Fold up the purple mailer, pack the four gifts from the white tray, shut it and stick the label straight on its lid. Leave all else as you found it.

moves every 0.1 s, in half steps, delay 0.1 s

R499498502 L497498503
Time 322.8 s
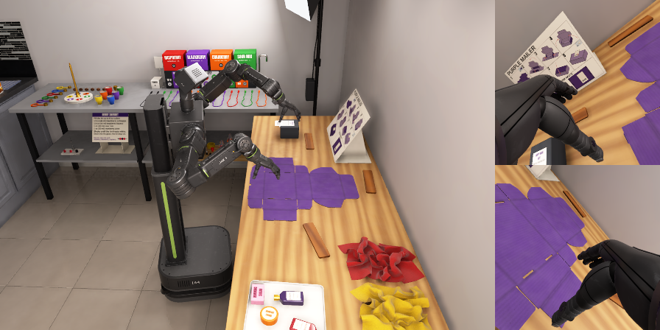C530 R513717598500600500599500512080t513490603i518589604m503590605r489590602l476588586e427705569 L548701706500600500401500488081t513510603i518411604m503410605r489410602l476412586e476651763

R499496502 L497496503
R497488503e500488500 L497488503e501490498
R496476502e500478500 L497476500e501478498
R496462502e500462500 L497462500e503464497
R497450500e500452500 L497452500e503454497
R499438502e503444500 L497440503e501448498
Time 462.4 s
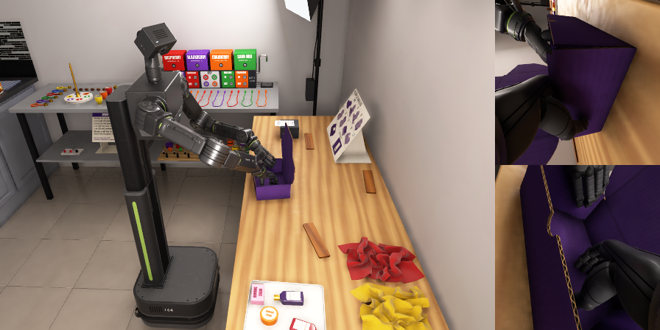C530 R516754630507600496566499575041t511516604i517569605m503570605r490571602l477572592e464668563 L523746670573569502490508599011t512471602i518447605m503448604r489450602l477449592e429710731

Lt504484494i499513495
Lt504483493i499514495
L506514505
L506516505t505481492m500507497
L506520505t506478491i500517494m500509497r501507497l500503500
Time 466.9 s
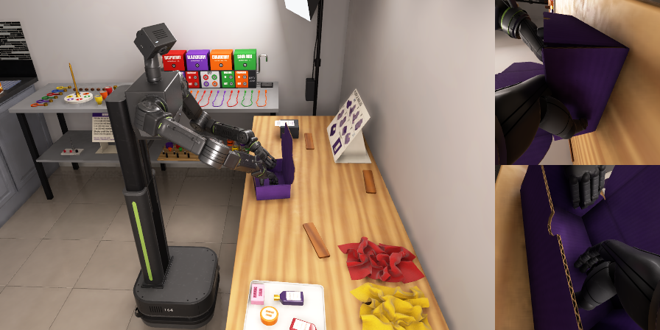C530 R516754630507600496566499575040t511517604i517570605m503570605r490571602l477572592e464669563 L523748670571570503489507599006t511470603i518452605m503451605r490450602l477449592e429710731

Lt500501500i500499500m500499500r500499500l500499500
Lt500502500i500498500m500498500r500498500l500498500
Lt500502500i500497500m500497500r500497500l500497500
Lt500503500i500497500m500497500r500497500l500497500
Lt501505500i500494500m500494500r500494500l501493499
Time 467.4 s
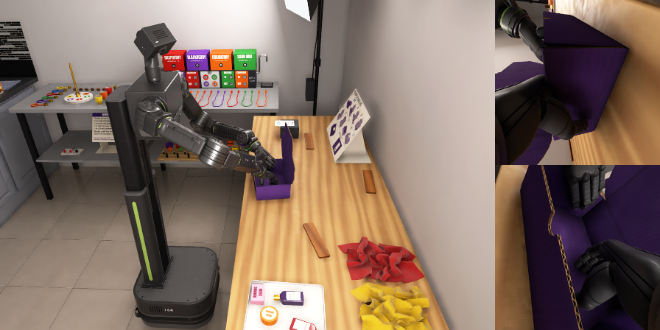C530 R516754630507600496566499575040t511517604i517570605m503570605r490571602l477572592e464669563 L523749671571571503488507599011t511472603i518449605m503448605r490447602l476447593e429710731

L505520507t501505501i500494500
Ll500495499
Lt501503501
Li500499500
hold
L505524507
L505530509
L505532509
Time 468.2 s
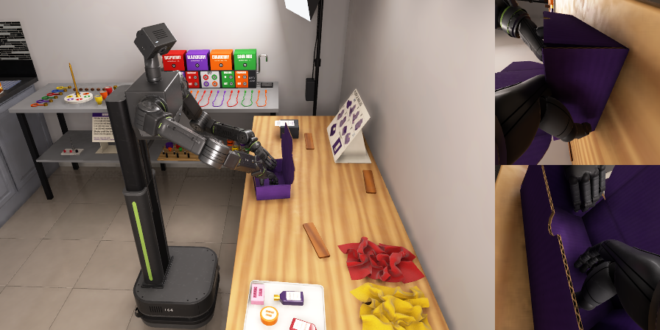C530 R516754630507600496566499575041t511517604i517570605m503570605r490571602l477572592e464669563 L523749671570571503488507599023t512479604i518443605m503443605r489442602l477440591e429710731

L505534509
L505532509
L505530509501504493500
hold
hold
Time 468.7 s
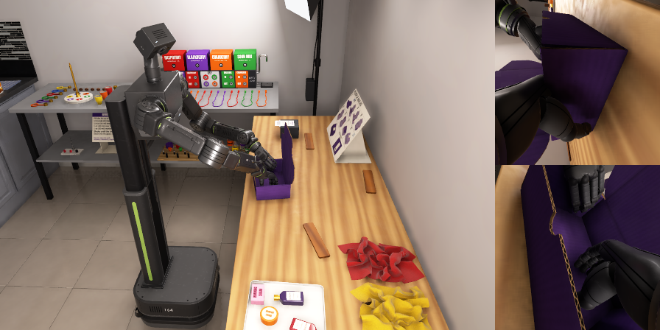C530 R515754629507600496566498575040t511518603i517571605m503570605r490571602l477572592e464669563 L523749671570572504487507599023t512479604i518443605m503443605r489442602l477440591e429710730

L505518507t500502500i500498500m501498500r500499500l500499500
L506508505t500504500i500496500m501496500r500496500l500496500
L506498502i500496500
L506488499m500497500
L498482499
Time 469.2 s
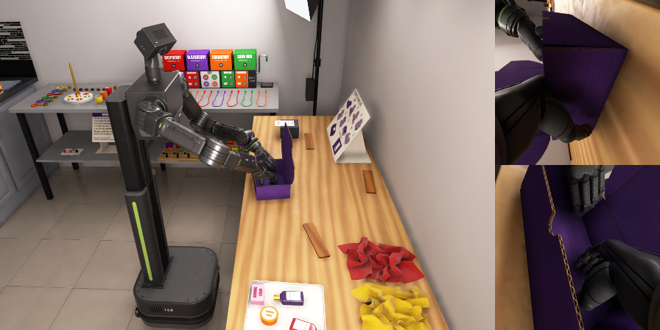C530 R516754630507600496566499575040t511517604i517570605m503570605r490571602l477572592e464668563 L523749671570572504488506599028t512481604i518440605m504440605r489440602l477438591e429710730

L490476500
L481472498
L478474498
L484482497
hold
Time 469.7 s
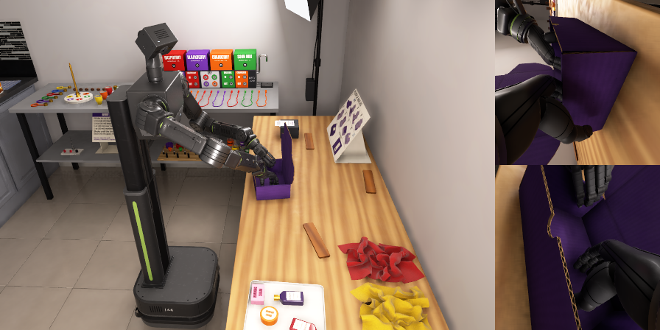C530 R516754630507600496566499575042t511514604i517567605m503570605r490571602l477572592e464668563 L521744671572569503490507599031t512482604i518439605m504438605r489438602l477436591e427710732

hold
hold
hold
R498492493 L486484499
R496462492 L471468497
R498428490503502497500e496456466 L459450500499498504500
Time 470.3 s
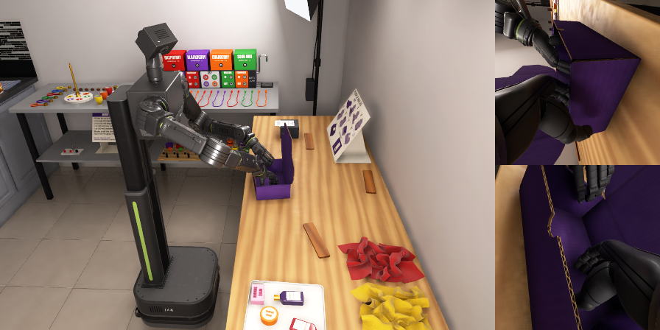C530 R516753630506600495566499575044t512513604i517569605m503570605r490571602l477572592e464668562 L519742671572569503490507599031t512482604i518439605m504438605r489438602l477436591e426710733

R493398489503502493500t500497500i500501500e492442455 L452442502497496510500
R489382481503504490500 L452442508495492519500
R487378469504506488500 L460446511491488526500
R477392443500510487500 L469448516489486530500
R467416417499512486500 L474448520486484530500e503496503
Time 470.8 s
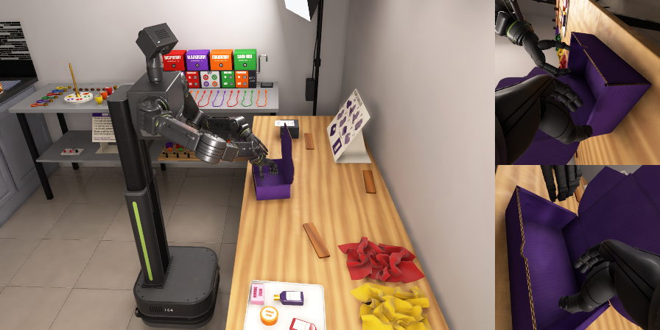C530 R515732626512599497568493573049t513508605i517570605m503570605r490571602l477572592e462658552 L510731672564577503484509598031t512482604i518439605m504438605r489438602l477436591e421710736

R458438394496514486500 L480440530483486525500e501492514
R452456381494516488500t500497500i500503500m500503500r500502500l500503499 L485432544476486520500e497486526
R455466374493516489500t500492500i500509500m500508500r500508500l500506498 L492424558471488513500e490478541
R462472372492514491500t500488500i500512500m500512500r500512500l500509497 L498422566468490505500
R475478369491512495500 L503422572466492501500
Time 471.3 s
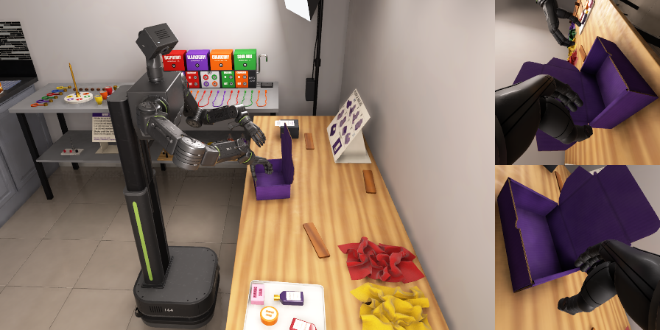C530 R508720603521597493574489566058t512504605i517575605m503575605r490576602l477576591e445652534 L507718680551586496472521594031t512482604i518439605m504438605r489438602l477436591e421707740

R482482367491510498500l500505498 L506422572464492499500
R490484366490510500500 L506422572464492499500
R494486364491508498500e424472467 L506422572466490498500e480482528
R497486364490508500500 L505422573466490498500e481486520
R497486364490506500500 L505422573466490498500e486490514
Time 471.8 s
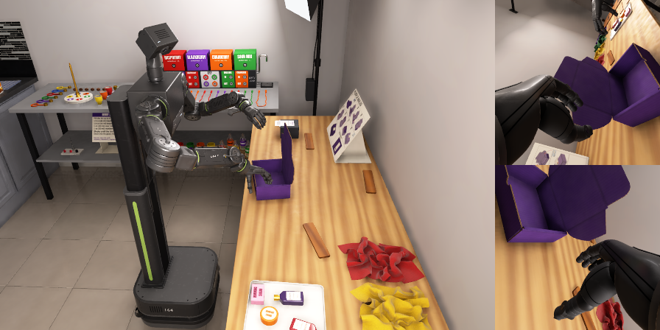C530 R505716575523596485578491562074t512496605i517582605m503582605r490583602l477582589e426647523 L508701694552582478467543584031t512482604i518439605m504438605r489438602l477436591e416702749

R497486364490506500500 L503422572464492499500e490490512
R497486364490508500500 L505424571467492499500e494494508
R497486364491508498500 L505424571466492501500
R499484365491508498500 L505422571466492498500
R497484364491506498500 L503422572464492499500
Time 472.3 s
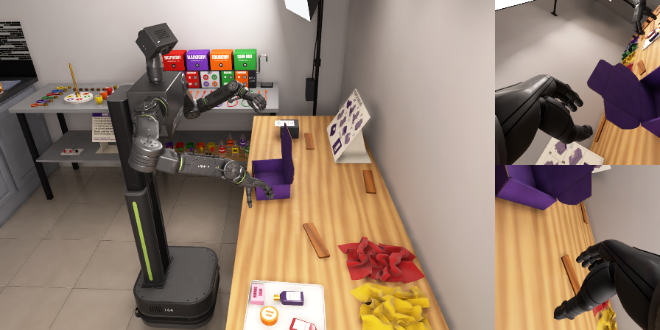C530 R505714549522595479581494558074t512496605i517582605m503582605r490583602l477583589e413644519 L509686707554576463463561570031t512482604i518439605m504438605r489438602l477436591e414700752

R497484364490506500500 L503422572466490498500
R496486365490506500500 L503424572466490498500
R496486368490506500500 L503426569467492499500
R497486377490506500500 L504432562470492499500
R499486393493506499500 L503442554474494500500
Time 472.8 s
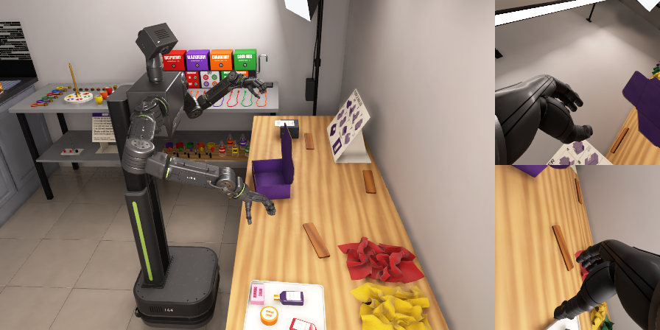C530 R505711518521594472584497555074t512496605i517582605m503582605r490583602l477583589e407645518 L511668722557563448460577549031t512482604i518439605m504438605r489438602l477436591e416699752

R498492429 L501464534483496499500
L499482517
L498494506
R498498499
hold
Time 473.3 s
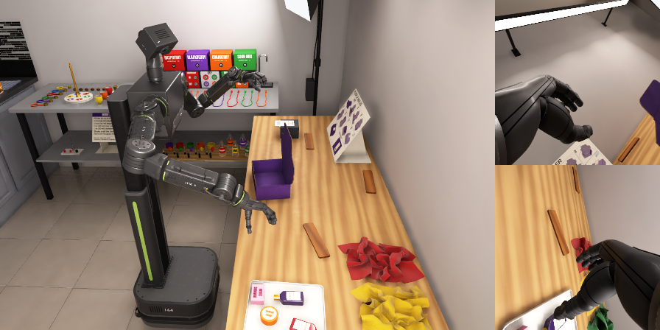C530 R505709506521593469585498553074t512496605i517582605m503582605r490583602l477583589e408645518 L511662728559557443459582540031t512482604i518439605m504438605r489438602l477436591e418698753

R499498502498500499500
hold
hold
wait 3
L496498505
hold
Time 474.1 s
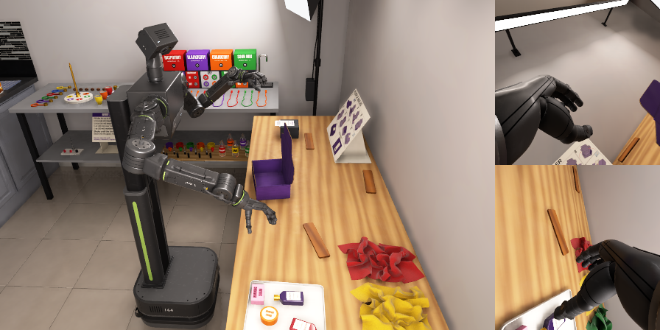C530 R505709506521593469585498553074t512496605i517582605m503582605r490583602l477583589e408645518 L511662728559557443459582540031t512482604i518439605m504438605r489438602l477436591e418698753

hold
hold
L496500502
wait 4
Re500508500 Le500500500
hold
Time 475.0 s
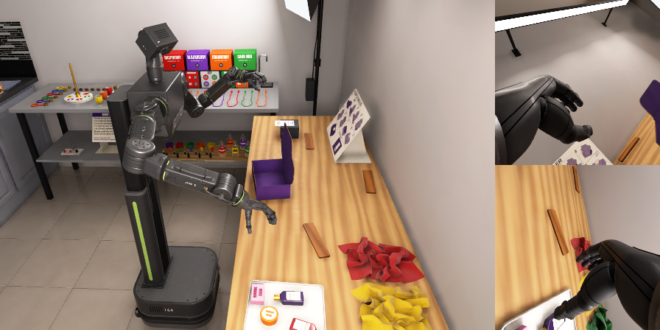C530 R505709506521593469585498553074t512496605i517582605m503582605r490583602l477583589e408645518 L511662728559557443459582540031t512482604i518439605m504438605r489438602l477436591e417698753

Re497516500 Le500500500
hold
Re496514502
hold
R497498500e497516500 Le502502501
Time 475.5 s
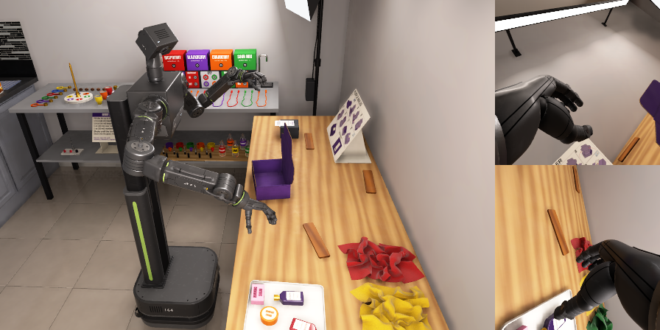C530 R505709506521593469585498553074t512496605i517582605m503582605r490583602l477583589e407647518 L511662728559557443459582540031t512482604i518439605m504438605r489438602l477436591e417698753

Re497516503
hold
Re497518500 Le498500499
hold
Re497524503
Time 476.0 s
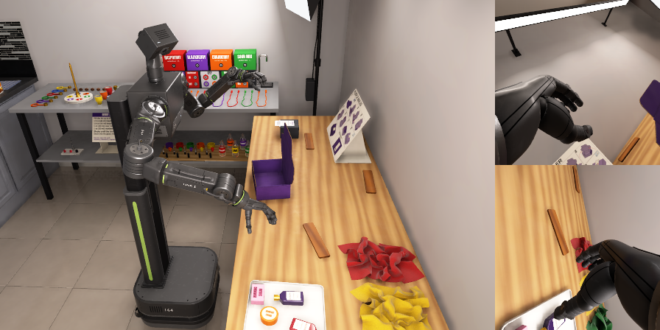C530 R505709506521593469585498553074t512496605i517582605m503582605r490583602l477583589e407650518 L511662728559557443459582540031t512482604i518439605m504438605r489438602l477436591e418698753

Re497530503
Re496538505
hold
hold
hold
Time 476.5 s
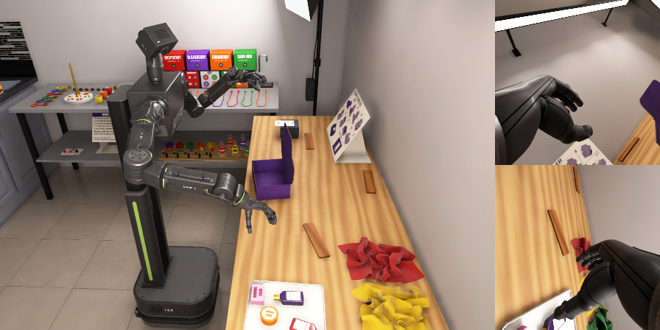C530 R505710506521593469585498553074t512496605i517582605m503583605r490583602l477583589e406655519 L511662728559557443459582540031t512482604i518439605m504438605r489438602l477436591e417698753

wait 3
Ri501501500r500499500
Rt500498500i501503500m501502500r500486499l500496502
Rt500495499i502505499m501505500r500463488l502475503
Rt500494499i502505499m502506500r501454467l505453487
Rm501505500r502465456l505455465
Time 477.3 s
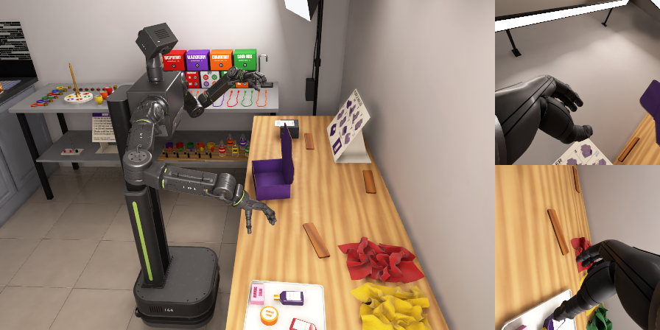C530 R505709506521593469585498553078t512494604i518585605m504584605r490568601l477576591e405655519 L511662728559557443459582540031t512482604i518439605m504438605r489438602l477436591e417698753

Ri501502500r501485468l501475461
Ri500501500l501495474
Rr500500498l501501489
Rr501500496
Rr500501497l500501498 B502498498
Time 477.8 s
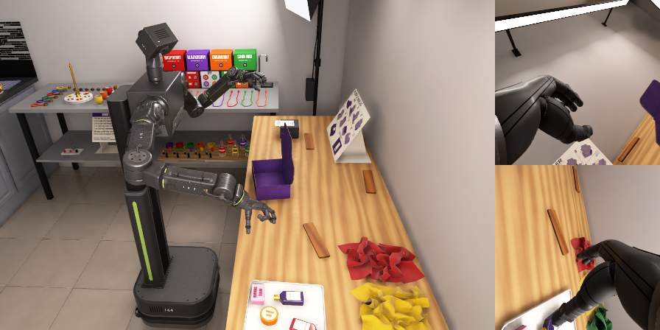C530 R505709506521593469585498553080t512490603i520589604m505589605r491534559l482532553e405655519 L511662728559557443459582540031t512482604i518439605m504438605r489438602l477436591e417698753

B510491493
Rr500500499 B520481485
Rl501500500 B530472478
B537465472
B543459468
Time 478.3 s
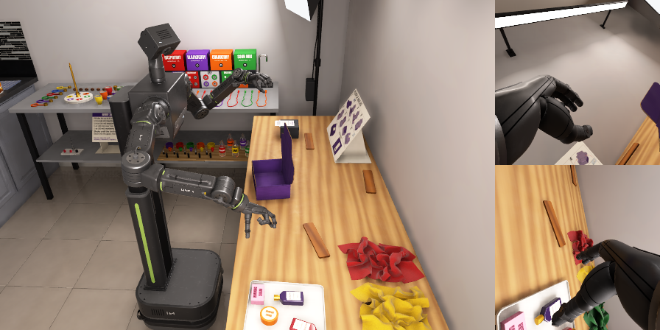C530 R505708496520592467587498549080t512490603i520587605m505589605r491534556l482533551e407656511 L519662717557557441461582541031t512482604i518439605m504438605r489438602l477436591e428698744

B545457466
B544457466
B541460468
B536466472
B528474479
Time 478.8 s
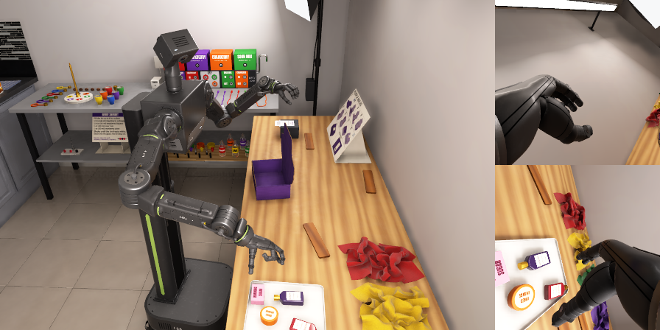C530 R508710456516593466592498539080t512490603i520587605m505589605r492534556l482533550e411655485 L549662674549558435466582546031t512482604i518439605m504438605r489438602l477436591e460698714

B519482486
hold
hold
hold
hold
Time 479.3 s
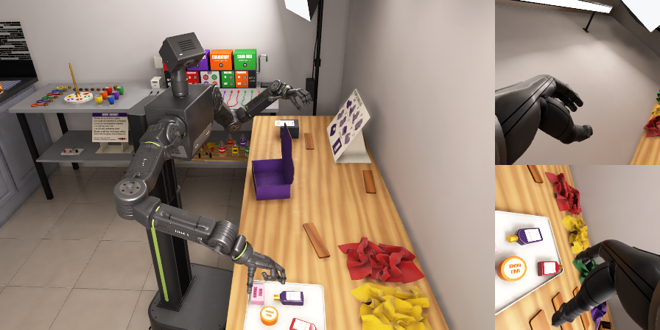C530 R507710442514593465594498535080t512490603i520587605m505589605r492534556l482533550e411654475 L557662658546558432468582548031t512482604i518439605m504438605r489438602l477436591e471698702

hold
hold
hold
hold
hold
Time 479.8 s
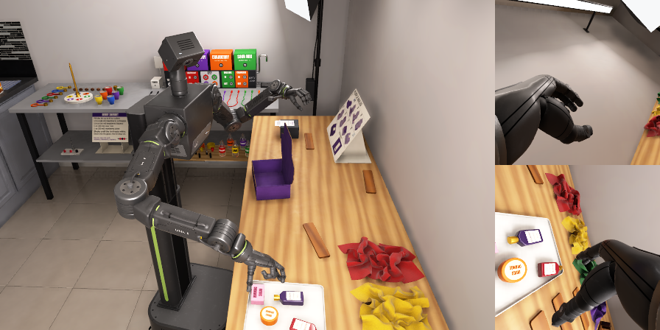C530 R507710443514593465594498534080t512490603i520587605m505589605r492534556l482533550e412656476 L558662659546558432468582548031t512482604i518439605m504438605r489438602l477436591e471698702

hold
hold
hold
hold
R497524513500486500500t500506502i500498501m500498500
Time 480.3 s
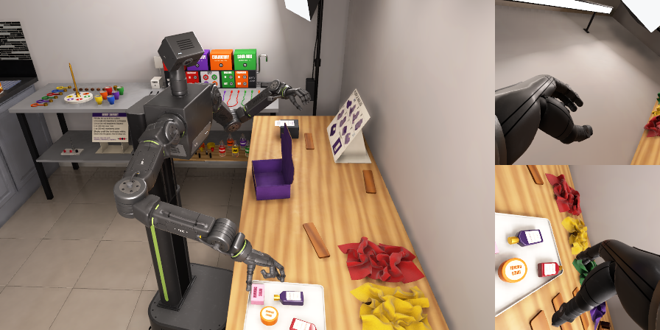C530 R507709443515593465594498535080t512490603i520587605m505589605r492534556l482533550e412655476 L557662659546557432468582548031t512482604i518439605m504438605r489438602l477436591e471698702

R496552527499470502500i500495501m500496500
R496580540499454502500t500506501m500495500
R495592545499446502500i500497500m500495500
R496590543499448502500t500505501m500498500r500500499l500500499
R496578540499454502500t500517501i500493501m500492500r500500498l500500498
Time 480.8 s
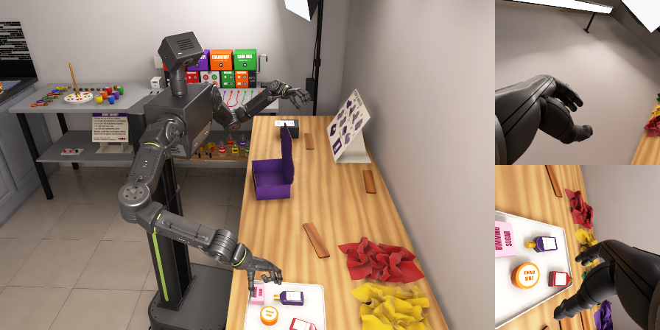C530 R507720448521593468584499554074t513496605i520582606m505584605r492534556l482533550e414662477 L557662659546557432468582548031t512482604i518439605m504438605r489438602l477436591e471698702

R496552527500470500500t500499500i500501500m500499500r500500499l500499500
R497526516500484500500l500500501
Ri500504499r500500501l500500501
hold
hold
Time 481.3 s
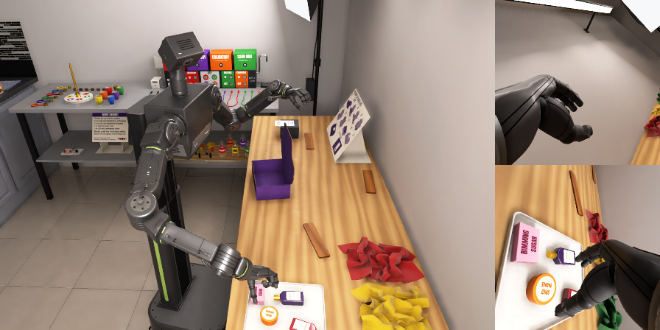C530 R507731453527593473571500570072t512498605i520582606m505582605r492534555l482533550e417671479 L557662659546557432468582548031t512482604i518439605m504438605r489438602l477436591e471698702

hold
hold
R497498500
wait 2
R500528497
R502558494
R505582491
R509586489
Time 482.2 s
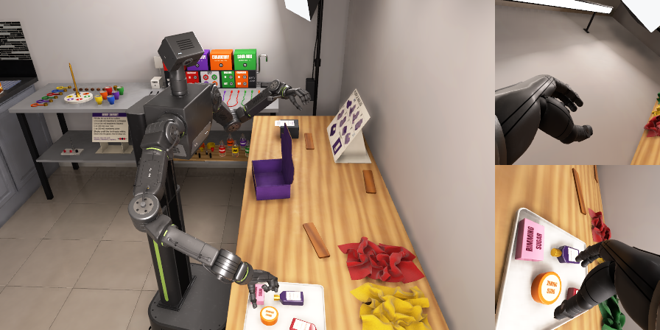C530 R507737453527593474571500570074t512496605i520583605m505582605r492534555l482533550e418673480 L557662659546557432468582548031t512482604i518439605m504438605r489438602l477436591e471698702

R511578486
R511566486
R508542491
R504522498
R500506500
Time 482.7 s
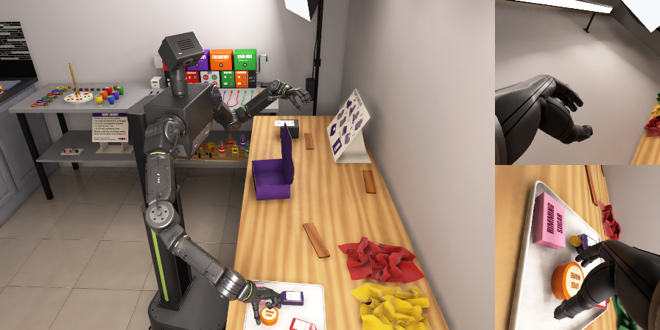C530 R509751450527593474571499570074t512496605i520583605m505582605r492534555l482533550e428683486 L557662659546557432468582548031t512482604i518439605m504438605r489438602l477436591e471698702

Rt500501500i500498500m500498500
Rt500503500i500495500m500495500
hold
Rt500503500i500496500m500495500
Rt500503500i500496500m500495500
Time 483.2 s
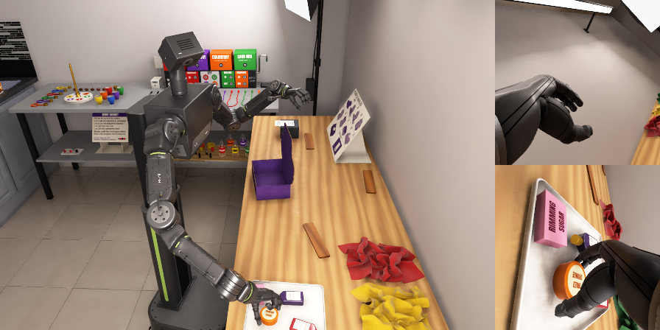C530 R509751450527593473571500570066t513499605i520578605m505578605r492534555l482533550e429684486 L557662659546557432468582548031t512482604i518439605m504438605r489438602l477436591e471698702

Ri500496500m500495500
Rt500503500i500496500m500495500
Ri500496500m500495500
Rt500502500i500496500m500495500
Rt500502500i500495500m500495500
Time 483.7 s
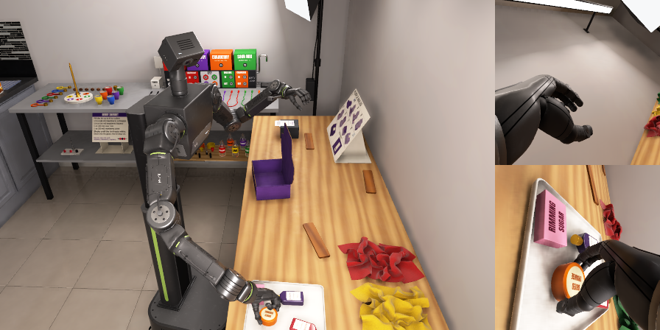C530 R509751450527593473571500570057t513503605i519573605m505572605r492534555l482533550e429684486 L557662659546557432468582548031t512482604i518439605m504438605r489438602l477436591e471698702

Ri500495500m500498500
Rt500498500i500495500m501500500
Rt500502500i500499500m500498499
Rt500509500i500498500m500495499r500500498l500500498
Rt501517500i500496500m500493499
Ri500494500m500493499r500500497l501500498
R499494502t501515499i499492499m500491498l501501498
R499478502i499492499r500500498
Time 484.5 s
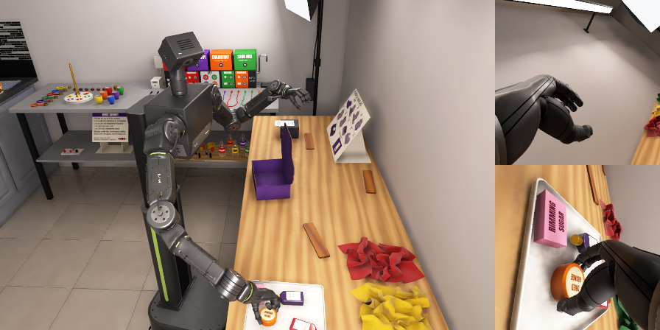C530 R509751450527593473571500570052t513504605i520569606m505568605r492534553l482533548e429684486 L557662659546557432468582548031t512482604i518439605m504438605r489438602l477436591e471698702

R499456502r500500498l500500498
R499426502r500500498l500500498
R499404502e467448471
R499396502t500516500m500493499r500500498l500500498e468442469
R497404503
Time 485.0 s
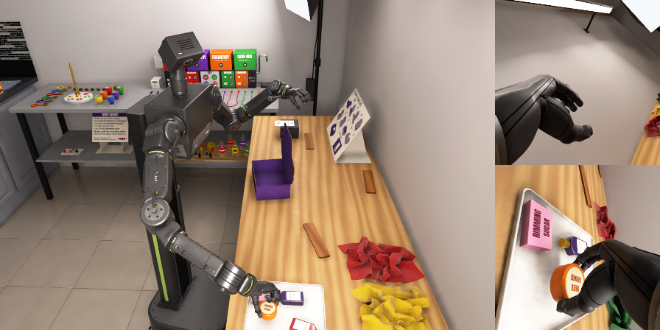C530 R509744450527593473571500570051t513503604i520568605m505567605r492534551l482533546e425679483 L557662659546557432468582548031t512482604i518439605m504438605r489438602l477436591e471698702

R497434503
Rr500501498l500501499
hold
hold
hold
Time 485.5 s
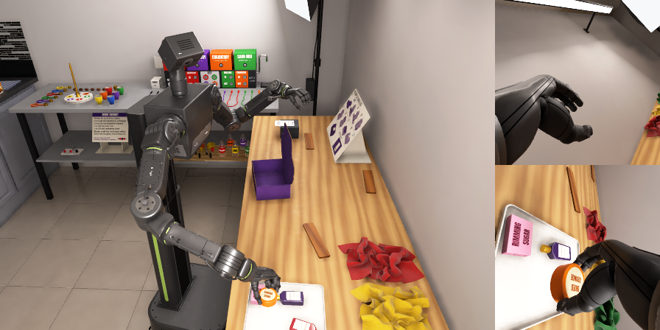C530 R509729450526593473571500570051t513504605i520568605m505567605r492534548l482534544e421671480 L557662659546557432468582548031t512482604i518439605m504438605r489438602l477436591e471698702

R499496536500496500500 L496498502
R501494575500490500500 L495500503
R501494617500486500500r500501499l500501499 L492500504
R504492642500482500500
R503492655500480500500 L492498504
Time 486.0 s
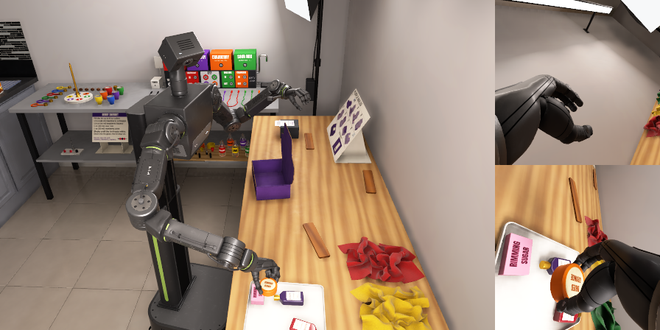C530 R510728462528593474568500574051t513504605i520568605m505567605r492535547l482535543e417670479 L557662659546557432468582548031t512482604i518439605m504438605r489438602l477436591e471698702

R506492662502480501500 L493498505
R506492662503480500500
R504494663503480500500 L493500502
R504492663503480500500 L493500502
R504492663501480498500 L490500502
